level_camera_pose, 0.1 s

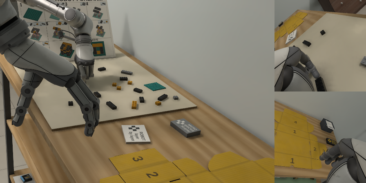R -117 318 599, 0 100 0, 100 0 -2, 104, tips 9 -10 133, 25 112 135, 7 113 135, -11 113 131. L -173 582 1432, 0 100 -2, -31 2 95, 33, tips 14 -17 125, 16 -85 127, 6 -47 80, -11 -44 71. Base. Camera 598, 3 39 92, 100 -8 0
R471580400500600500600500498104t500500500i500500500m500500500r500500500 L457646608500600498469502595033t500500500i500500500m500500500r500500500 B500500500

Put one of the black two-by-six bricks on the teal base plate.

L457646608500600498469502595035t500501501
